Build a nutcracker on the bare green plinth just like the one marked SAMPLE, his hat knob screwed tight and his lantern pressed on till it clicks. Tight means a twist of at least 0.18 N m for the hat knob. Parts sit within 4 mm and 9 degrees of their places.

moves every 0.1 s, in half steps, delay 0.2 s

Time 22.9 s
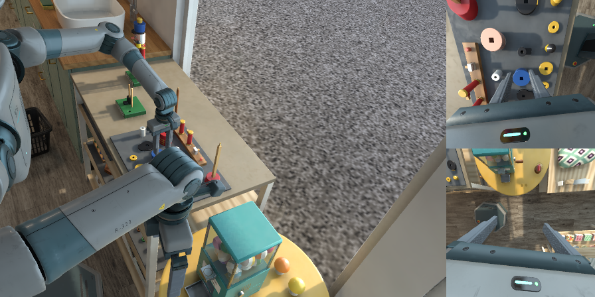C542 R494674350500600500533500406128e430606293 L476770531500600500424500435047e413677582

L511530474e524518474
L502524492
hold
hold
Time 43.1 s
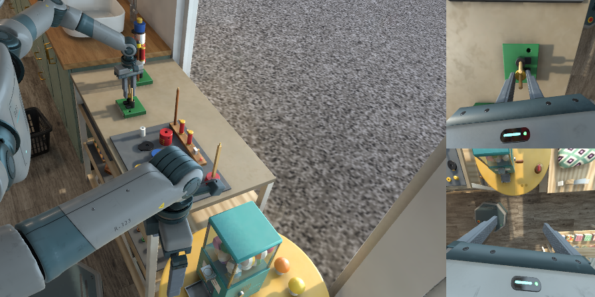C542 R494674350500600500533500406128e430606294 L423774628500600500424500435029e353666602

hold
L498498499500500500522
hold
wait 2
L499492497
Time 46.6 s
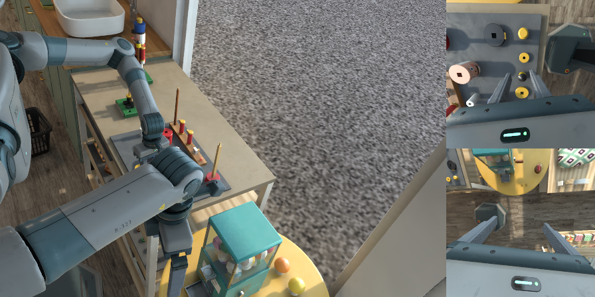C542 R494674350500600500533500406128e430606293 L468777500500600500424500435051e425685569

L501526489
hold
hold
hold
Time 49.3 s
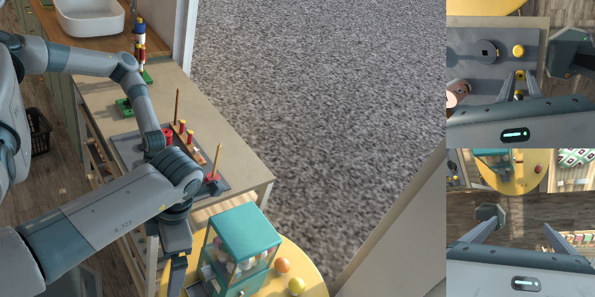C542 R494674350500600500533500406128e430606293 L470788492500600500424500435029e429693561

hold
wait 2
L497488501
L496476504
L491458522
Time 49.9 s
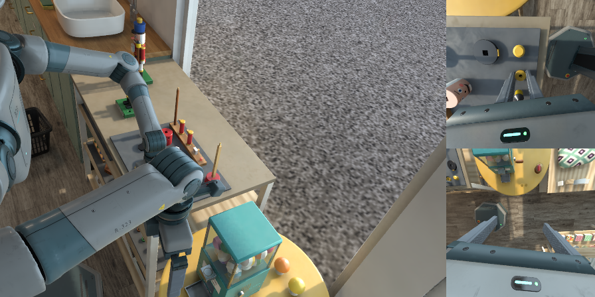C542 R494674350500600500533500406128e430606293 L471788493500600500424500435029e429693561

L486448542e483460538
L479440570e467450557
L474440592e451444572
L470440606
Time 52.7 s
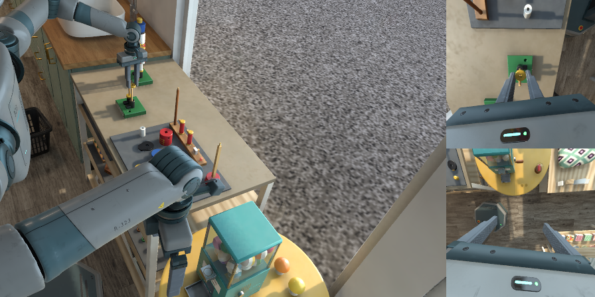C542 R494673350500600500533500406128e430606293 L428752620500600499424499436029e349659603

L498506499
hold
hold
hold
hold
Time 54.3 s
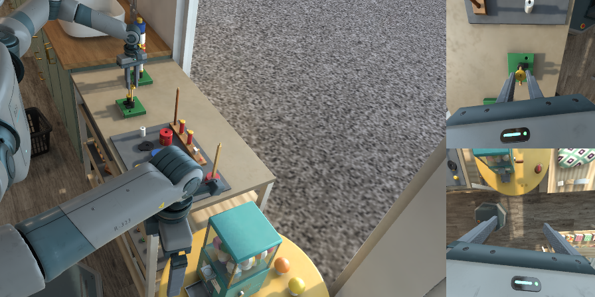C542 R494673350500600500533500406128e430606294 L428756621500600500424500435029e349660603

L498508499
hold
hold
hold
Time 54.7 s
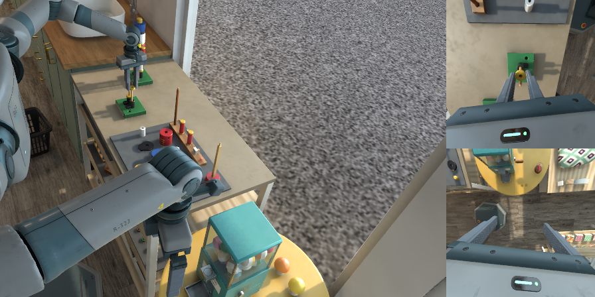C542 R494673350500600500533500406128e430606294 L428757621500600500424500435029e350661603

hold
L498504499
L498516499
L498536499
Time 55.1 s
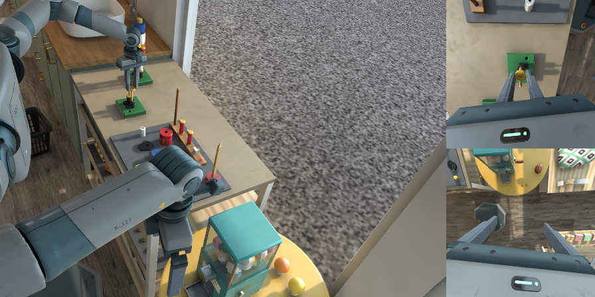C542 R494673350500600500533500406128e430606294 L428758621500600500424500435029e350661603

L498552499e522510500
L498562499
L498562499
L498548499
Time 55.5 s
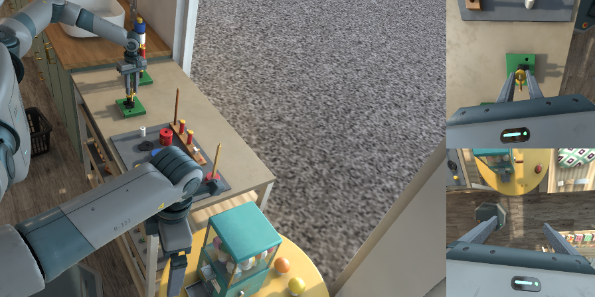C542 R494674350500600500533500406128e430606294 L428766621499600500424499436030e352663602

L498532499
L498516499
hold
hold
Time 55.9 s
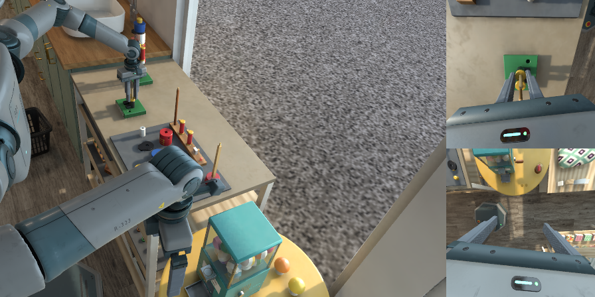C542 R494673350500600500533500406128e430606294 L428774621499600500424499435029e355665602

hold
L498498499500500500522
hold
hold
hold
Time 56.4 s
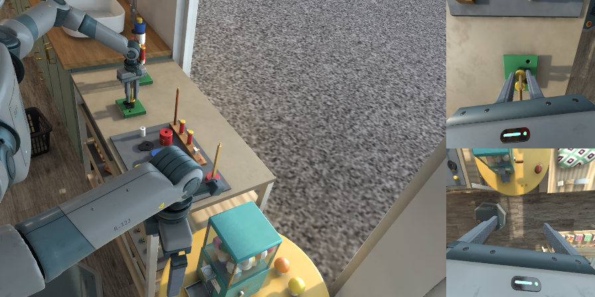C542 R494673350500600500533500406128e430606294 L427774621500600500424500435030e356666602

L499492497
L499484497
L503472490
L508462475
L518468451
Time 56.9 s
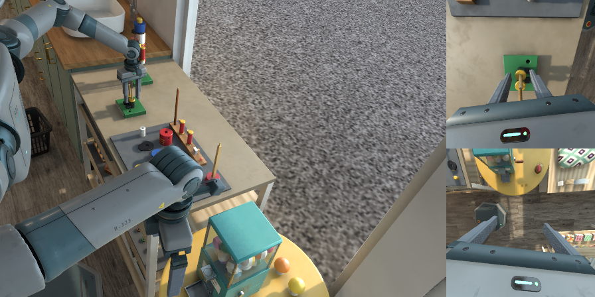C542 R494674350500600500533500406128e430606294 L428774621500600500424500436051e355665602

L529486428
L537502411500500500496
L542510398
L545510393e551508496
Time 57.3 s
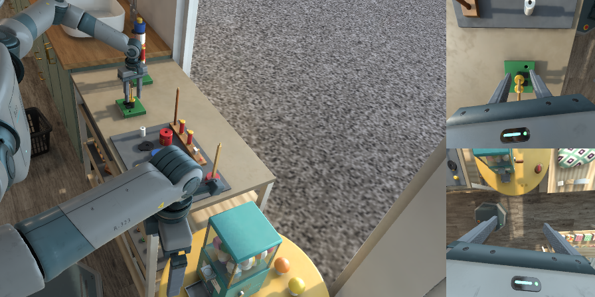C542 R494673350500600500533500406128e430606294 L431769614500600500424500435051e355664602

L546506389e556506495
L546498394e562506493
L542494398
L537500411
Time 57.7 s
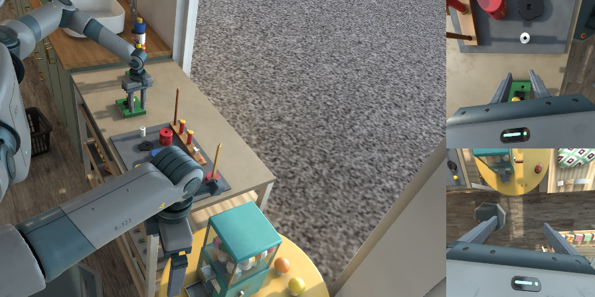C542 R494674350500600500533500406128e430606294 L439771595500600501424500435047e363666602

L530514430
L519526453
L510528476
L503520490
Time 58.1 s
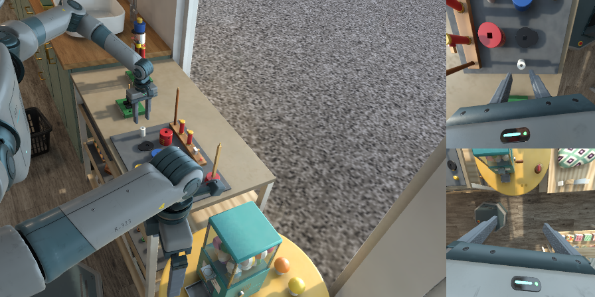C542 R494674350500600500533500406128e430606294 L447771578500600501424500435047e373668600

hold
hold
hold
hold
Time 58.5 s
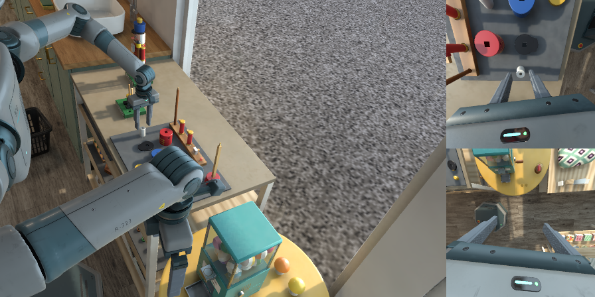C542 R494674350500600500533500406128e430606293 L448775575499600500424500435047e376670599

hold
hold
L497500501
hold
hold
L497498501
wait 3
L498506499
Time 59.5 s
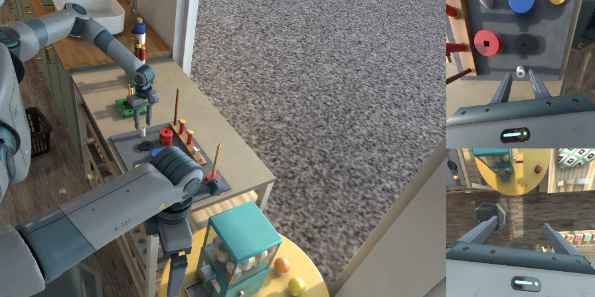C542 R494674350500600500533500406128e430606293 L448775575500600500424500435047e376670599

L498516499
L498530499
L498538499
L496538498
L498528499
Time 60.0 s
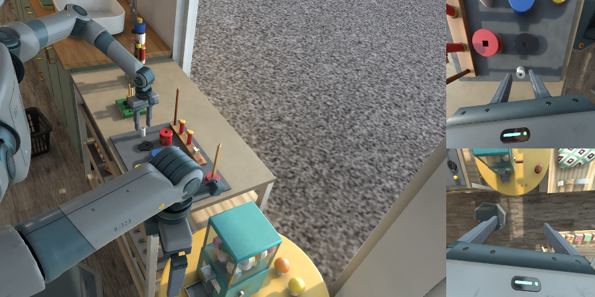C542 R494674350500600500533500406128e430606293 L448778576500600500424500435047e376671599

L498516499
hold
hold
L497498501501500498460
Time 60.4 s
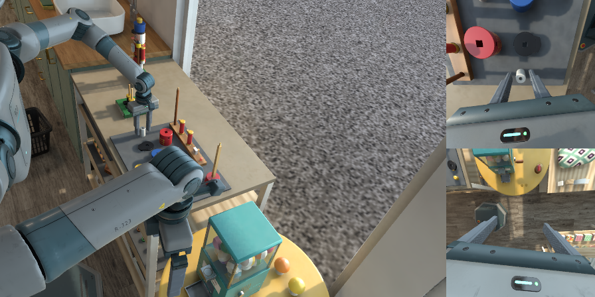C542 R494674350500600500533500406128e430606293 L448784575499600500424500435047e378674598

L497498501501500498460
L497498501500500500460
L498498499
hold
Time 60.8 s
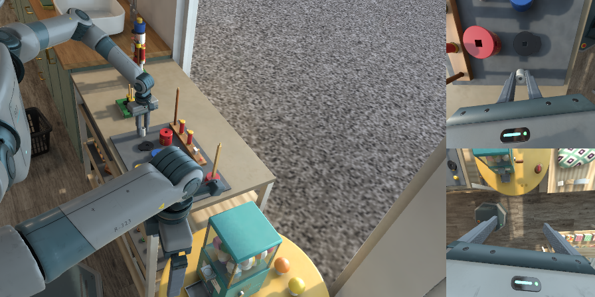C542 R494674350500600500533500406128e430606293 L448784575500600500424500435025e377674598

hold
hold
L497488501
L496476503e498484504
L490456515
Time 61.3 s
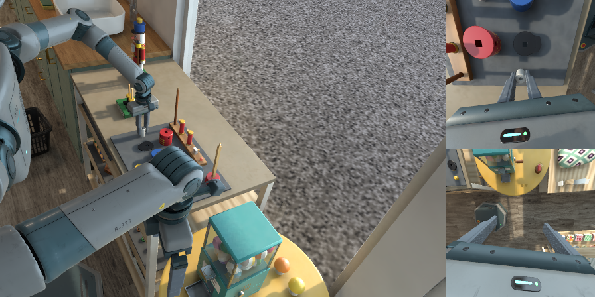C542 R494674350500600500533500406128e430606293 L448784575500600500424500435025e378674598

L482442531
L472430555
L463424573
L457422586
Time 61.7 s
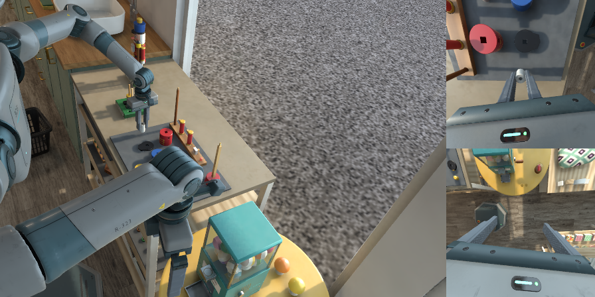C542 R494674350500600500533500406128e430606293 L447778578500600500424500435025e374670599

L455424589
L457424590
L456426592
L455428594
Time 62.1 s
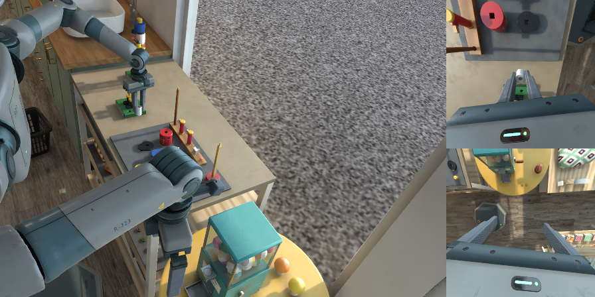C542 R494674350500600500533500406128e430606293 L441766590500600500424500435025e362664602

L452436597e454474502
L451448598
L452464597
L457486586
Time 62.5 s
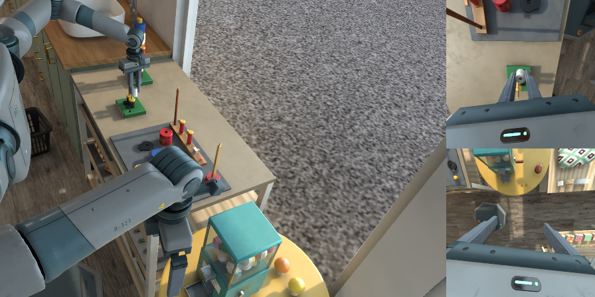C542 R494674350500600500533500406128e430606294 L432751610500600500424500435025e351659603

L466502568
L479516543
L490520520
L496516503
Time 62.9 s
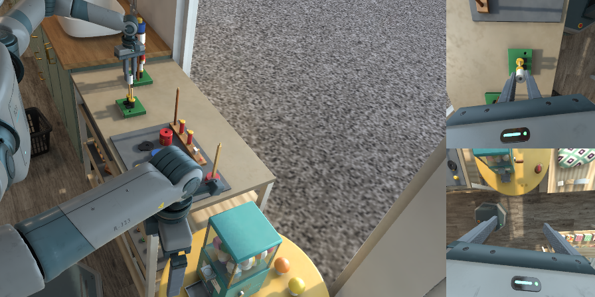C542 R494673350500600500533500406128e430606294 L424748626500600499424499435025e346658602

L498506499
hold
hold
hold
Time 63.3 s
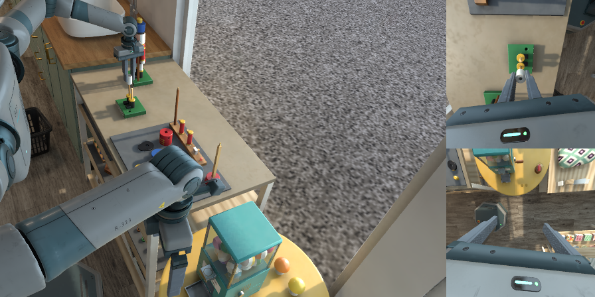C542 R494674350500600500533500406128e430606294 L423751628500600500424500435025e346658602

hold
L499498497
hold
hold
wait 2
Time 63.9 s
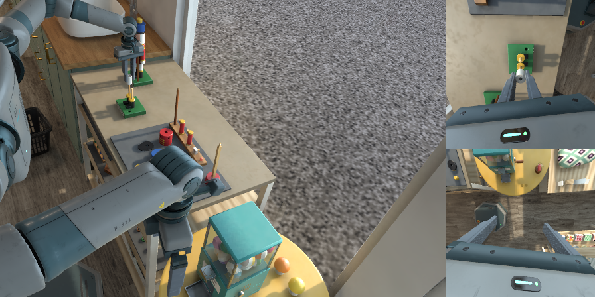C542 R494674350500600500533500406128e430606294 L423751628500600500424500435025e346658602

L499500497
L499504497
L498508499
L498510499
L498512499
L498510499
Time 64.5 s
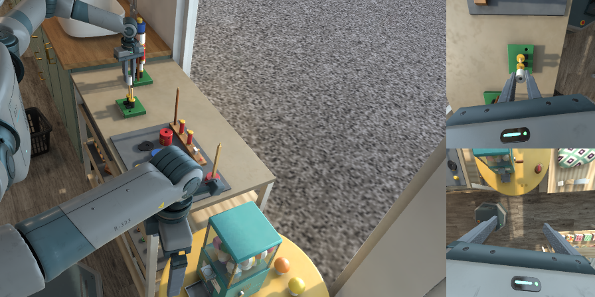C542 R494673350500600500533500406128e430606294 L423752628500600500424500435025e346659602

hold
hold
hold
L498506499
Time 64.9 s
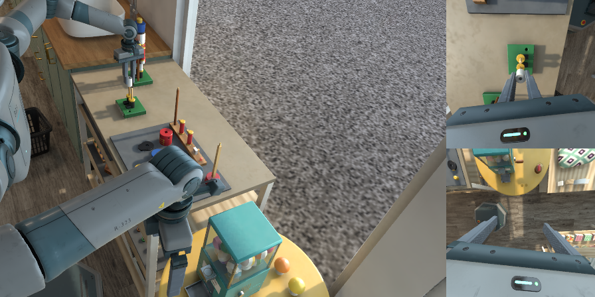C542 R494673350500600500533500406128e430606294 L423754628500600500424500435025e347659602

L498514499
L498532499
L498544499
L498554499
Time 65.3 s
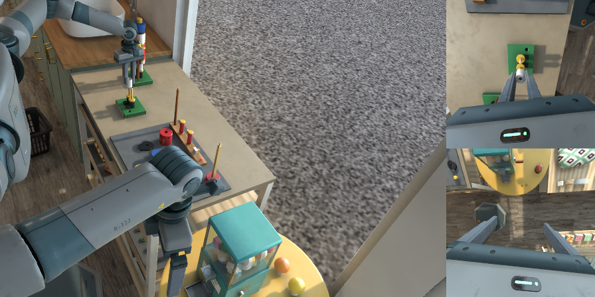C542 R494673350500600500533500406128e430606294 L423756628500600500424500435025e347660602

L498554499
L498544499
L498530499e513504500
hold
